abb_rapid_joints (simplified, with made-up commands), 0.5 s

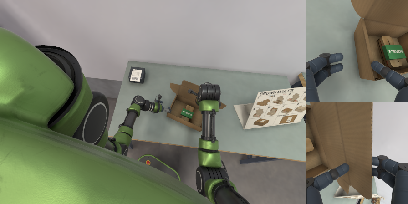R joints -29 13 100 -6 -99 22, 612 13 275, 81 8 -58, 58 6 81, 28, tips 0 -23 129, 12 22 130, -12 22 131. L joints 19 -9 83 71 -76 31, 500 190 79, 67 -27 -70, -12 -96 25, 54, tips 0 37 133, 12 -34 134, -12 -34 134. Torso joints 783. Base. Camera 84 35 970, 39 25 -89, 53 -85 0
T_ROB_R: MoveAbsJ [-29.3,12.6,99.7,-5.8,-99.1,22.2], v10, fine, tool0;
T_ROB_R: g_MoveTo 28.1;
T_ROB_R: Set_thumb [0.0,-23.3,129.0];
T_ROB_R: Set_index [11.5,22.3,130.3];
T_ROB_R: Set_middle [-11.5,21.6,130.6];
T_ROB_L: MoveAbsJ [19.1,-8.9,82.6,70.9,-76.3,31.1], v10, fine, tool0;
T_ROB_L: g_MoveTo 53.7;
T_ROB_L: Set_thumb [0.0,36.5,132.9];
T_ROB_L: Set_index [11.5,-34.3,133.7];
T_ROB_L: Set_middle [-11.5,-34.3,133.9];
Set_torso [783.1];
Set_base [0.0,0.0,0.0];

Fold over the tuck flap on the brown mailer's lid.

T_ROB_R: MoveAbsJ [-33.5,2.6,108.8,-8.7,-94.7,26.1], v150, fine, tool0;
T_ROB_R: g_MoveTo 20.9;
T_ROB_R: Set_thumb [0.0,-15.7,130.0];
T_ROB_R: Set_index [11.5,21.2,130.6];
T_ROB_R: Set_middle [-11.5,22.6,131.1];
T_ROB_L: MoveAbsJ [18.4,-8.9,81.9,70.0,-75.1,30.8], v10, fine, tool0;
T_ROB_L: g_MoveTo 51.5;
T_ROB_L: Set_thumb [0.0,33.9,134.1];
T_ROB_L: Set_index [11.5,-34.6,133.7];
T_ROB_L: Set_middle [-11.5,-34.6,134.0];
